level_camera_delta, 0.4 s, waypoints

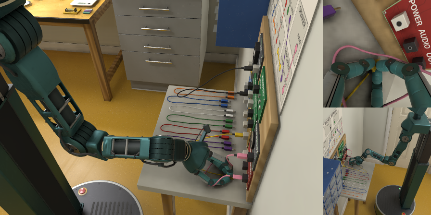R 152 728 455, 82 52 -22, 3 -42 -91, 6, tips 0 -13 152, 6 3 149, -12 7 152. Camera 746, -4 69 72, 100 6 0

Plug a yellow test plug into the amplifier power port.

R489479503500500501494t500504498i501500501m504498499
